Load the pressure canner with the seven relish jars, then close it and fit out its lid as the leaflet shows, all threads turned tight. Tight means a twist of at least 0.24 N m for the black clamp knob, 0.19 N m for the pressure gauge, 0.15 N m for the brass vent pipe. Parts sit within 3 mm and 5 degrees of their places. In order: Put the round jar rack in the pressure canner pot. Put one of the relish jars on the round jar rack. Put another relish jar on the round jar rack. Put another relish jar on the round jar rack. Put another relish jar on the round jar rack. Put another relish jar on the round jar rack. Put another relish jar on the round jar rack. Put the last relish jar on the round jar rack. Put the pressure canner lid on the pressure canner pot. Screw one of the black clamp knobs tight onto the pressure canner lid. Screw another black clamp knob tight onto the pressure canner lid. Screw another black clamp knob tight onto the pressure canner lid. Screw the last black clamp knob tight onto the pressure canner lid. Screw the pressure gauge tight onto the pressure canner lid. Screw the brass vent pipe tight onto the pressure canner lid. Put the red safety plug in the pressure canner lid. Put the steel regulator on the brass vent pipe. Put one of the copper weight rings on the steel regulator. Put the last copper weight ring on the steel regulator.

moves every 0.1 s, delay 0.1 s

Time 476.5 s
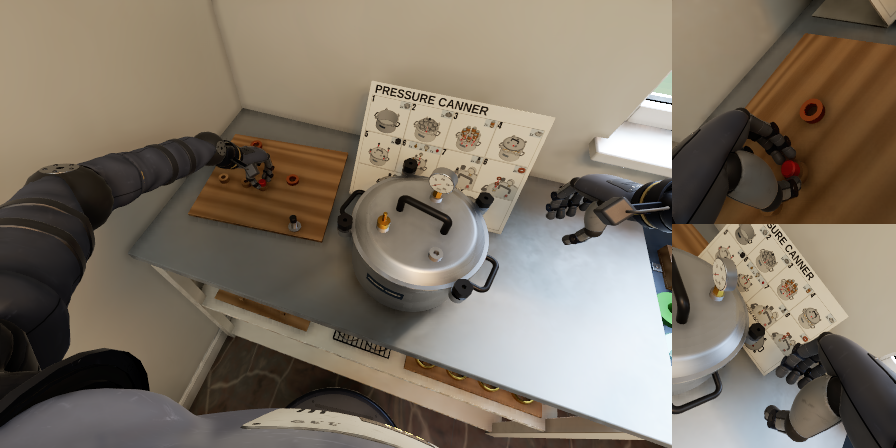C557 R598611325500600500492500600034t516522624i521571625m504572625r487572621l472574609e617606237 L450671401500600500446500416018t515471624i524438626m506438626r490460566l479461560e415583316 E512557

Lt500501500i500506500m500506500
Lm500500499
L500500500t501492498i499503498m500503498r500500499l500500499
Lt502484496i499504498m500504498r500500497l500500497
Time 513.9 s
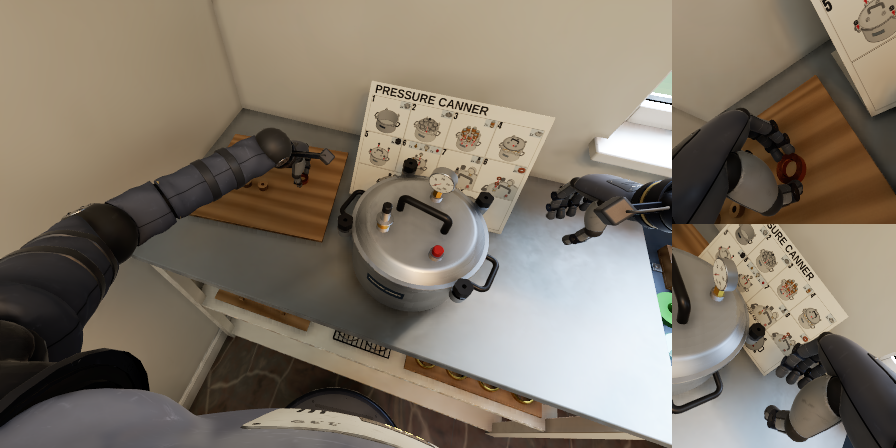C557 R598611325500600500492500600034t516522624i521571625m504572625r487572621l472574609e617606237 L481652388500600501483501401028t515476624i524432625m506433625r490459558l479460552e418596309 E512557

L524453458499509500500e489489502
L525453458499509500500e494488506
L527455459499509500500r499499499l500499499e500489508
L531457459499509500500
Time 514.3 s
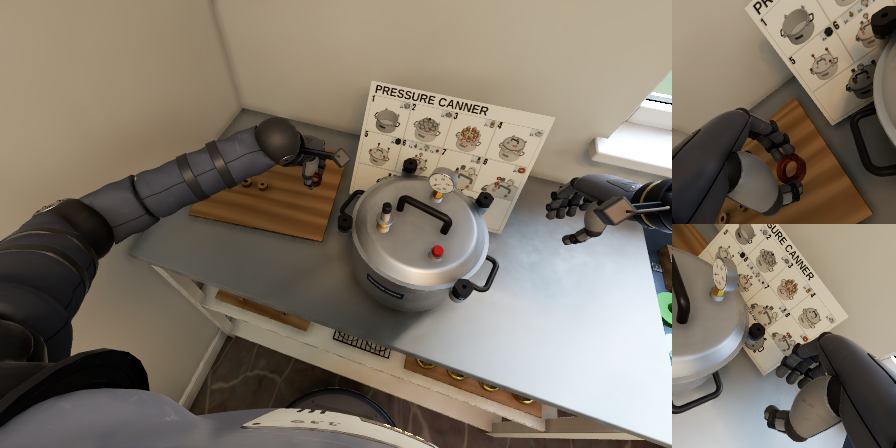C557 R598611325500600500492500600034t516522624i521571625m504572625r487572621l472574609e617606237 L491633371500600501471501404028t515476624i524433625m506433625r490459557l478459552e413592309 E512557

L536460460499509500500
L542465462499510500500
L548469464499511500500
L549475467499511500500
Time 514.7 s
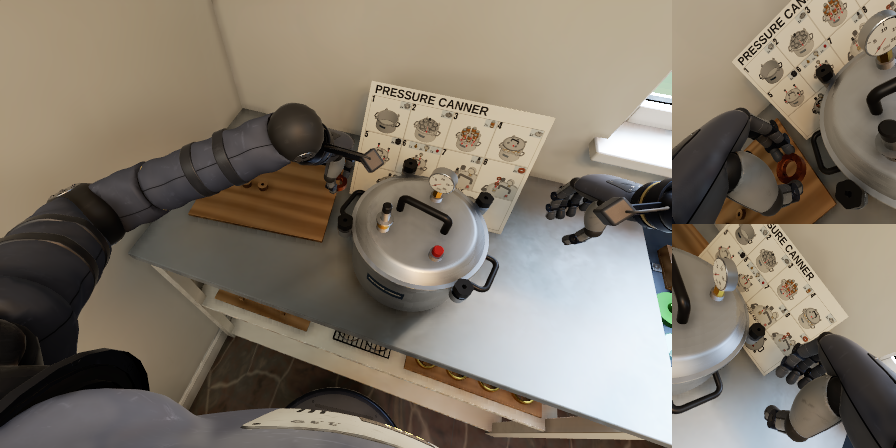C557 R598611325500600500492500600034t516522624i521571625m504572625r487572621l472574609e617606237 L506616354500600501458501409028t515476624i524433625m506433625r490458556l478458551e419590314 E512557

L546480470499509500500e541495515
L535490478499507500500
L520504488
L507510495500502499500
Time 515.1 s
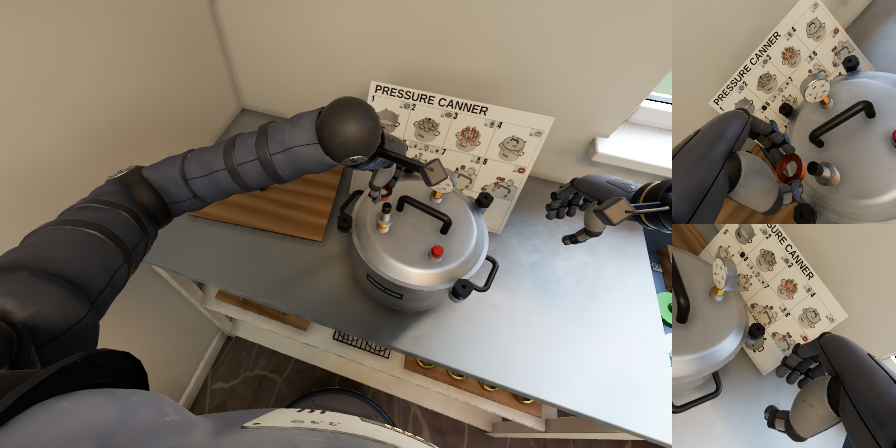C557 R598611325500600500492500600034t516522624i521571625m504572625r487572621l472574609e617606237 L524608342500600500446500416028t515476624i524433625m506433625r490458556l478458551e435588320 E512557

L501507498
hold
L500500500
hold
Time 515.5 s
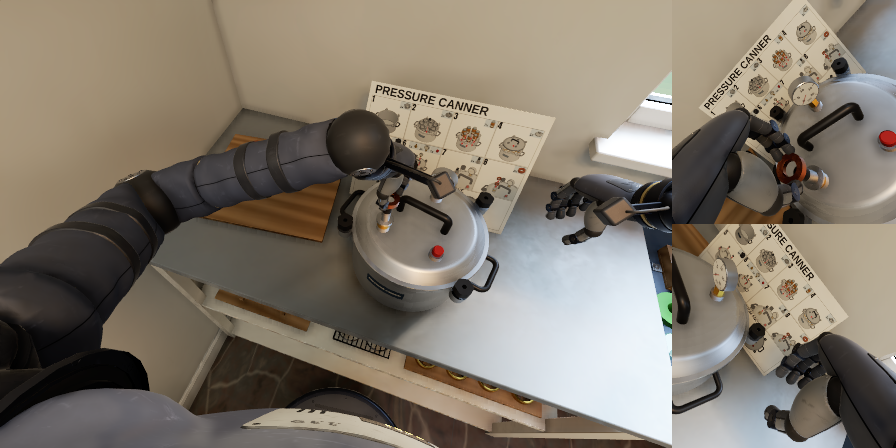C557 R598611325500600500492500600034t516522624i521571625m504572625r487572621l472574609e617606237 L527611340500600500445500417028t515476624i524433625m506433625r490458556l478458551e437590320 E512557

hold
hold
L499506500
L498512499499500499500
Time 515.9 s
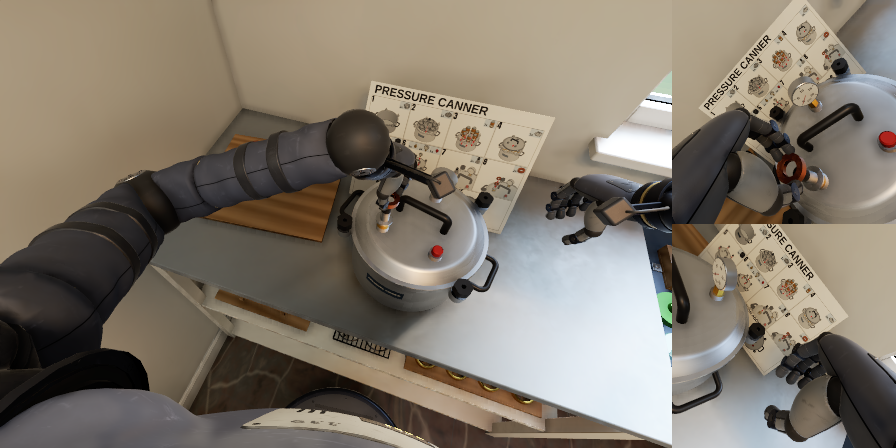C557 R598611325500600500492500600034t516522624i521571625m504572625r487572621l472574609e617606237 L527611340500600500445500417028t515476624i524433625m506433625r490458556l478458551e436591319 E512557

L498516499
L500516499
L500518500
L500518500t500483496r500499500
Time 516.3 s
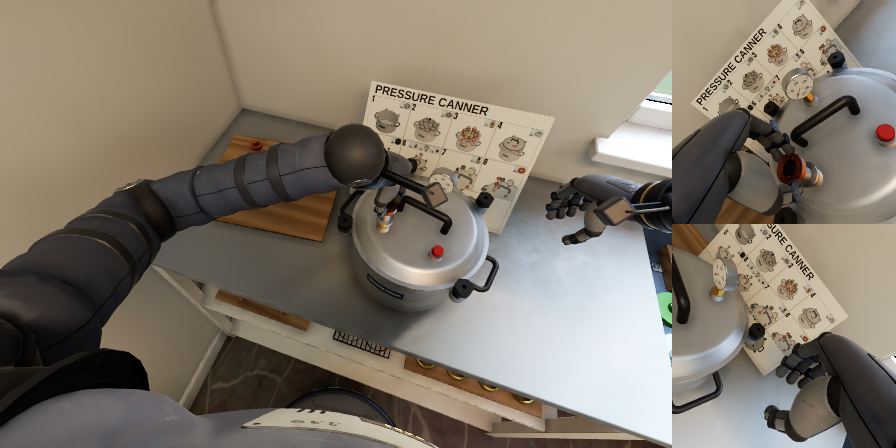C557 R598611325500600500492500600034t516522624i521571625m504572625r487572621l472574609e617607237 L527617340501600499445500417028t515476624i524433625m506433625r490458556l478458551e435593317 E512557

L500516500
L500513500
hold
hold
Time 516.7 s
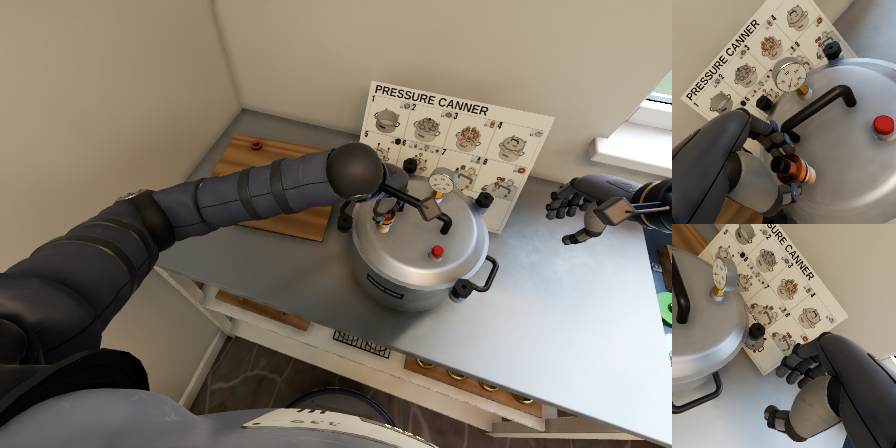C557 R598611325500600500492500600034t516522624i521571625m504572625r487572621l472574609e617606237 L527624340501600499445500417028t514476624i524433625m506433625r490457556l478458551e434596315 E512557

L500500500
hold
Lt502487497i499506498m500506498
Lt501496499i500502499m500502499
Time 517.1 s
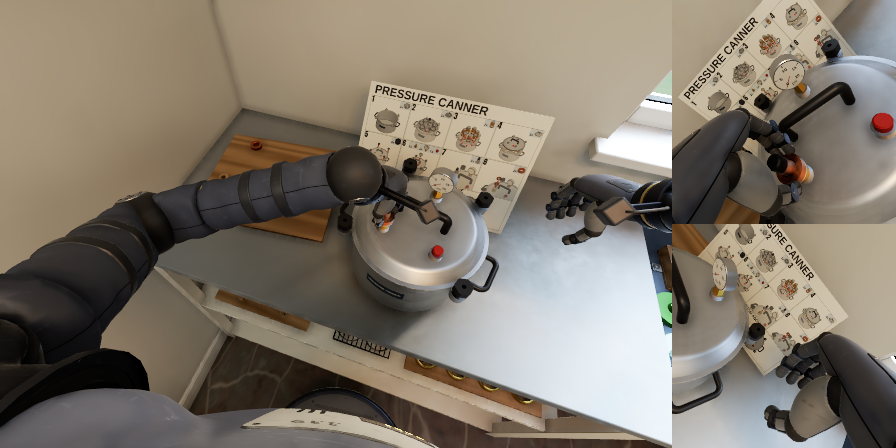C557 R598611325500600500492500600034t516522624i521571625m504572625r487572621l472574609e617606237 L527624340501600499445500417028t514476624i524433625m506433625r490457556l478458551e434596315 E512557

Lt500501500i500499500m500499500
Lt499502500i500498500m500498500
Lt500503500i500497500m500497500
Lt500504500i500496500m500496500
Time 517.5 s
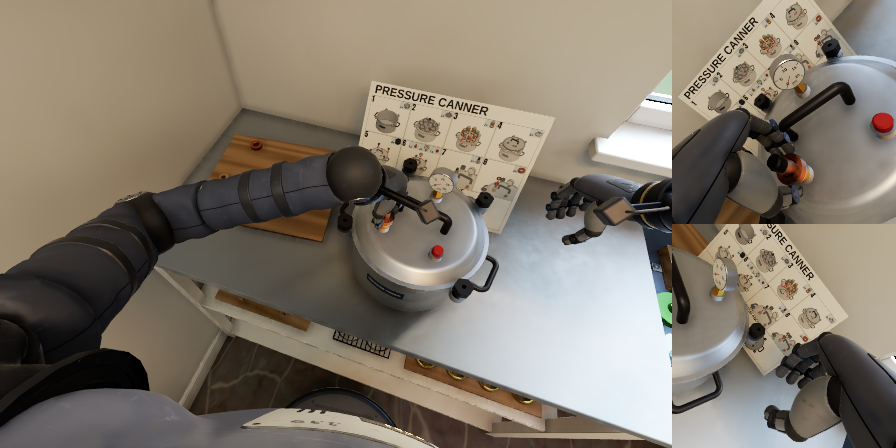C557 R598611325500600500492500600034t516522624i521571625m504572625r487572621l472574609e617606237 L527624340501600499445500416032t514478624i524431625m506431625r490457556l478458551e434596315 E512557

Lt500506500i500492500m500492500r500501502l500501504
Lt501504500r500502506l500501503
Li500496500r500501504l501502506
Ll500500503
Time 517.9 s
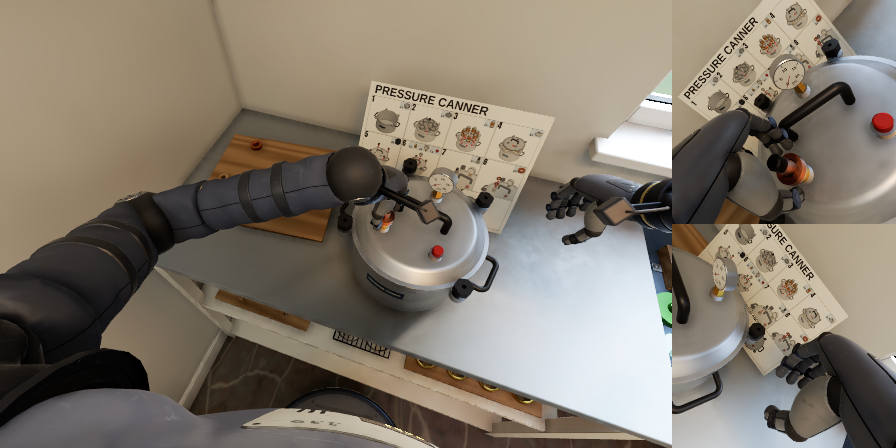C557 R598611325500600500492500600034t516522624i521571625m504572625r487572621l472574609e617606237 L527625340501600499445500416045t515484624i524423625m506423625r490459560l478459554e434596315 E512557

L499499500r500500502l500500503
L496492502500499500500l500500502
L492485506500498500500r500500502
L480482515500495500500r500500502e487488505
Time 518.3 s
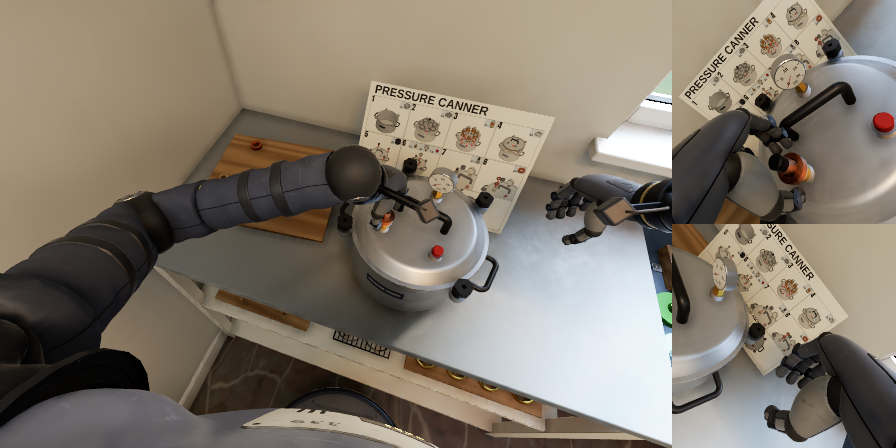C557 R598611325500600500492500600034t516522624i521571625m504572625r487572621l472574609e617606237 L525622341501600499446500416046t515484624i524423625m506423625r490459563l478460558e433595316 E512557

L467482524500491500500r500500502l501500501e477486503
L457480531500488500500r500500502e471484501
L451478534500487500500
L448478534500487500500r500501501l500501501
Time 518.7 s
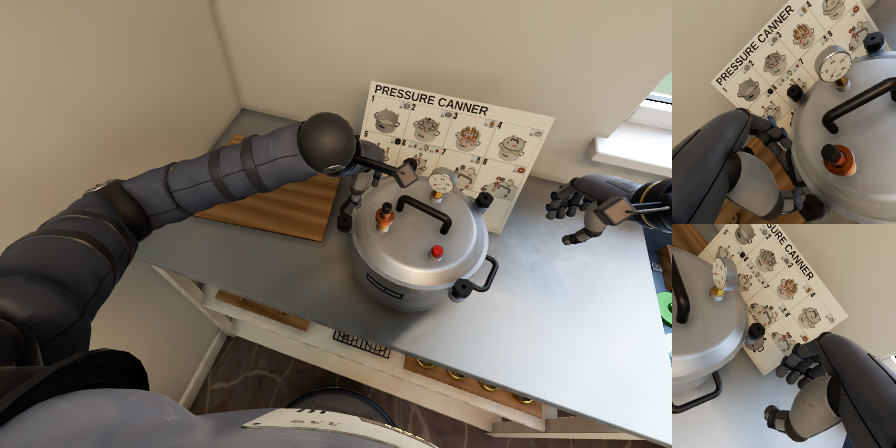C557 R598611325500600500492500600034t516522624i521571625m504572625r487572621l472574609e617606237 L511614351501600499458500409046t515484624i524423625m506423625r490459565l479460559e421589316 E512557

L446480531500486500500r500501501
L444483527500486501500
L441486524500486501500
L439489521500486500500
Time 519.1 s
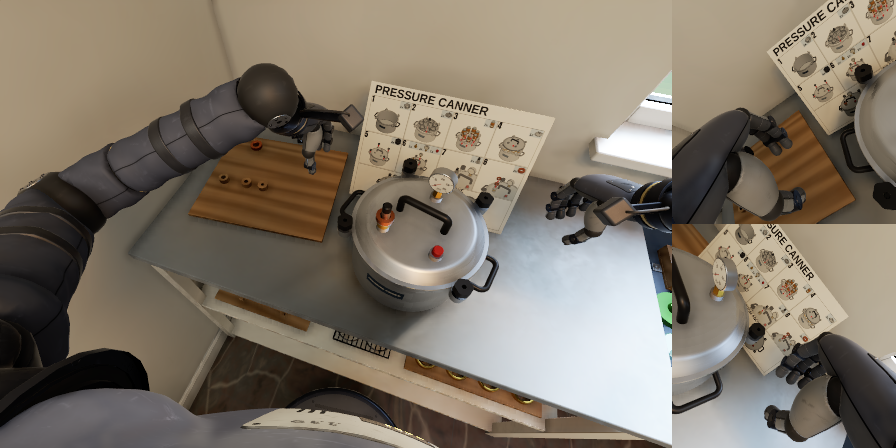C557 R598611325500600500492500600034t516522624i521571625m504572625r487572621l472574609e617607237 L488606364501600500477500403046t515484624i524423625m506423625r490460566l478461560e407583312 E512557

L437492518500485500500e464484481
L437492516500485500500e465483480
L437493515500486500500e469484479
L437493514500486501500e472485478
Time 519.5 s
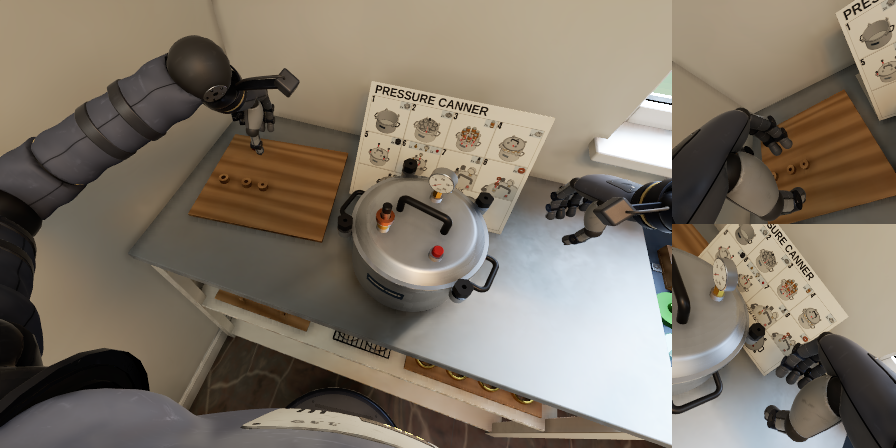C557 R598611325500600500492500600034t516522624i521571625m504572625r487572621l472574609e617606237 L461602372502600500498500400046t515484624i524423625m506423625r490460566l478461560e393576303 E512557

L438493514500486501500e476484480
L444494513500487500500e480487482
L452495512500489500500e485489486
L466496509500492500500
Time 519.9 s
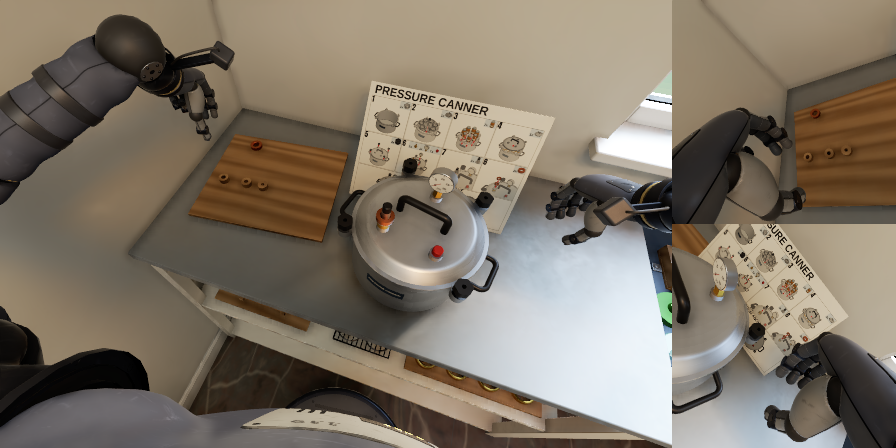C557 R598611325500600500492500600034t516522624i521571625m504572625r487572621l472574609e617607237 L438600377502600500516500401046t515484624i524423625m506423625r490460566l478461560e385571297 E512557

L478497505500495501500
L490499502500497501500
hold
hold
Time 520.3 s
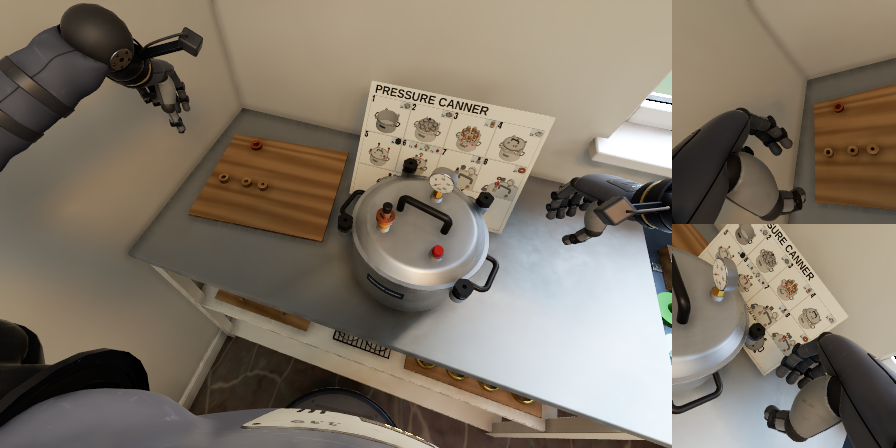C557 R598611325500600500492500600034t516522624i521571625m504572625r487572621l472574609e617606237 L427599379501600500524499403046t515484624i524423625m506423625r490460566l478461560e383569294 E512557

hold
hold
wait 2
L501499500
hold
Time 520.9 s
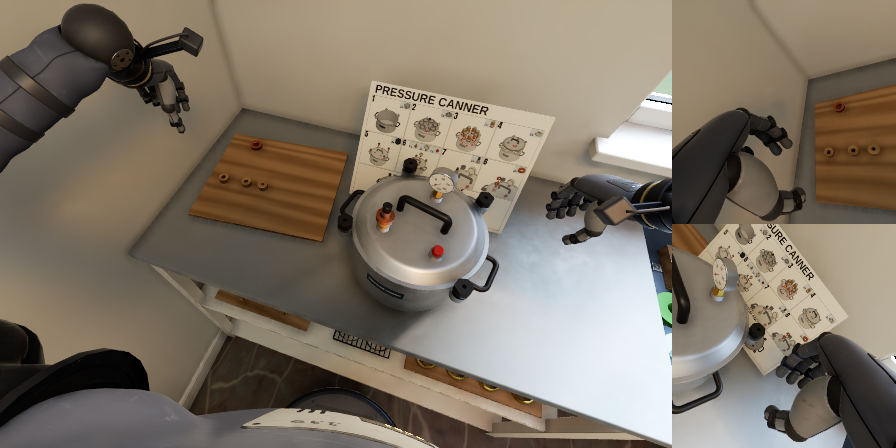C557 R598611325500600500492500600034t516522624i521571625m504572625r487572621l472574609e617606237 L428599379501600500525500403046t515484624i524423625m506423625r490460566l478461560e383569294 E512557

hold
hold
B500500496
B500500485
B500500469
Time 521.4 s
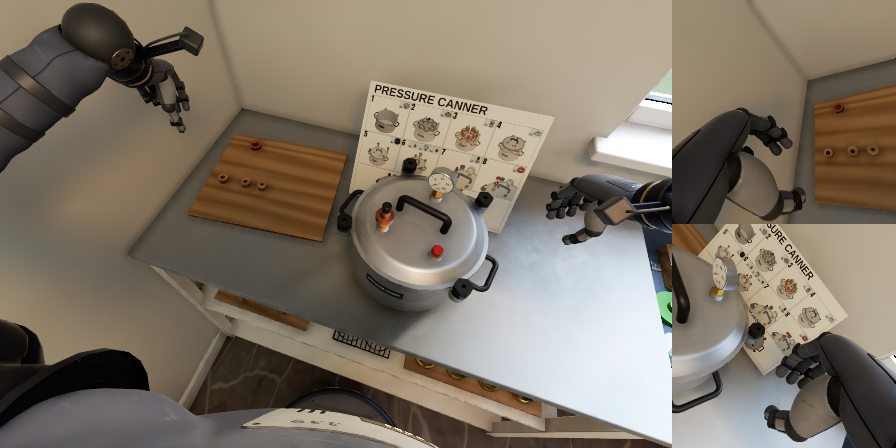C557 R598611325501600500492500600034t516522624i521571625m504572625r487572621l472574609e618606237 L428599379501600500525500403046t515484624i524423625m506423625r490460566l478461560e383569294 E512557

R502500499 L502500500 B500500453
L504499501 B500500441
R503501499 B500500433
L502499500500501500500 B500500428
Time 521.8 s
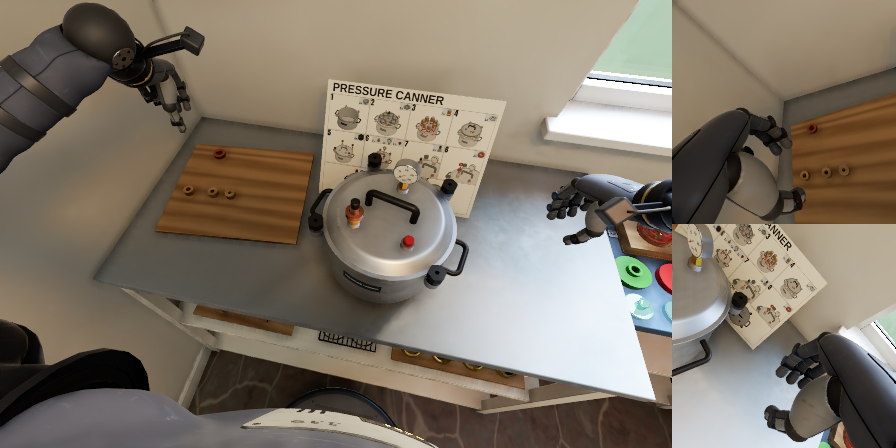C557 R598611325500600500492500600034t516522624i521571625m504572625r487572621l472574609e617606236 L428599379501600500525500403046t515484624i524423625m506423625r490460566l478461560e383569295 E512557

B500500428
B500500432
B500500440
B500500450
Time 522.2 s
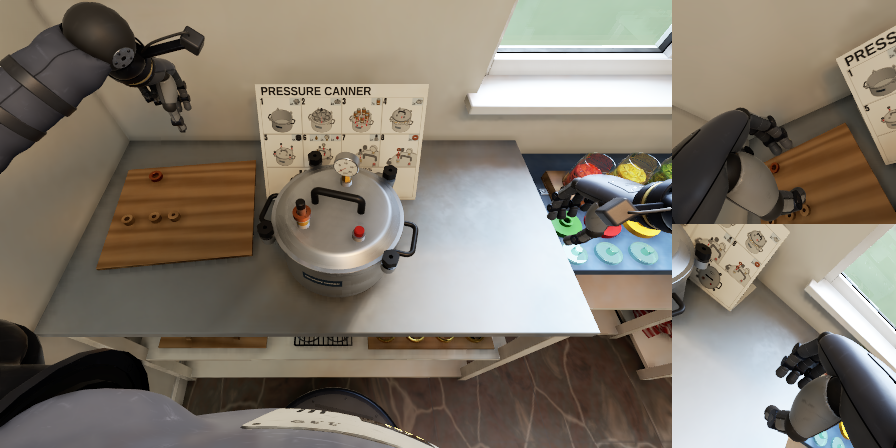C557 R598611325500600500492500600034t516522624i521571625m504572625r487572621l472574609e617606239 L428599379501600500524499403046t515484624i524423625m506423625r490460566l478461560e381569292 E512557

L499500499 B500500464
R498499500 L498500499 B500500481
hold
R497499501 L496500500501499500500
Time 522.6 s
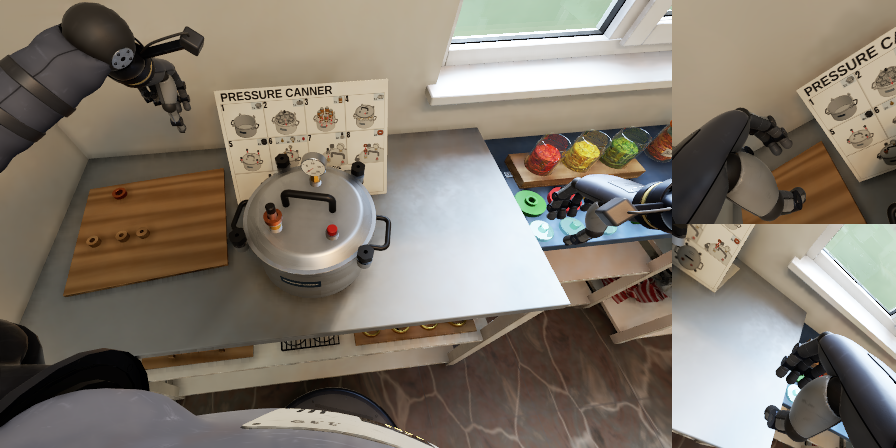C557 R598611325500600500492500600034t516522624i521571625m504572625r487572621l472574609e617606237 L428598379501600500524500403046t515484624i524423625m506423625r490460566l478461560e382569294 E511557

hold
L500500500500500500500
hold
hold
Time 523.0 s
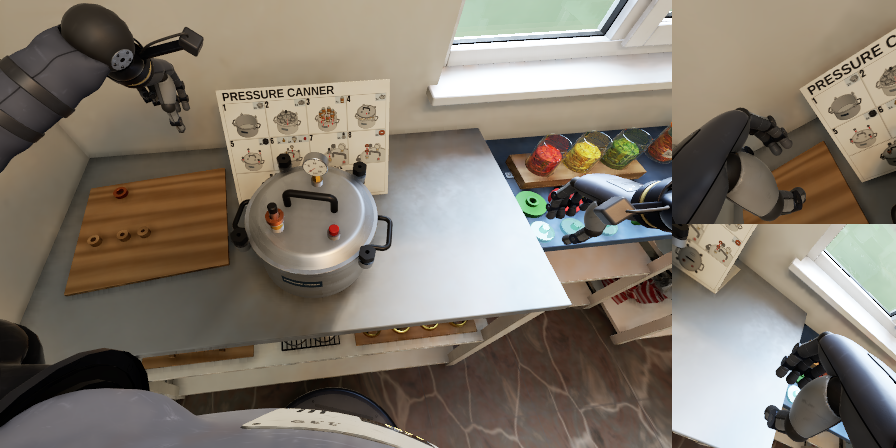C557 R598611325500600500492500600034t516522624i521571625m504572625r487572621l472574609e617606237 L428599379501600500524500403046t515484624i524423625m506423625r490460566l478461560e383569294 E512557

hold
hold
hold
R500503500e500503500 L500503500e500503500
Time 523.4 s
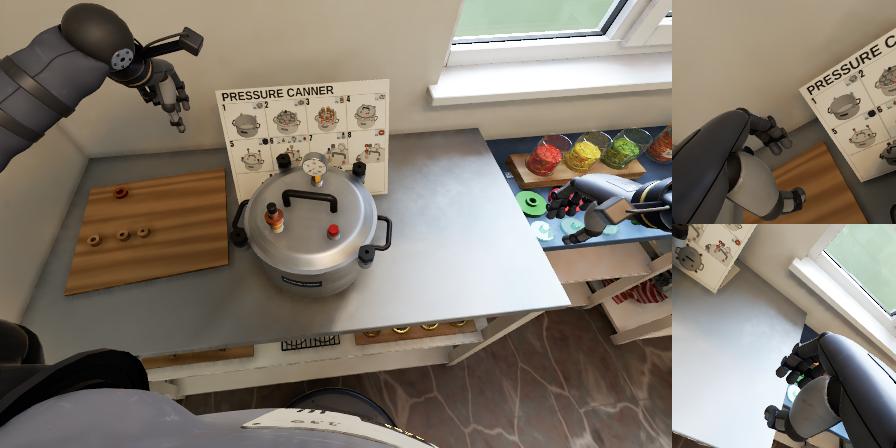C557 R598611325500600500492500600034t516522624i521571625m504572625r487572621l472574609e617606237 L428599379501600500524500403046t515484624i524423625m506423625r490460566l478461560e383569294 E512557

R500508500e500508500 L500508500e500508500
R500515500e500515500 L500514500e500515500
R500520500e500520500 L500519500e500520500
R500524500e499523499 L500525500e500523500
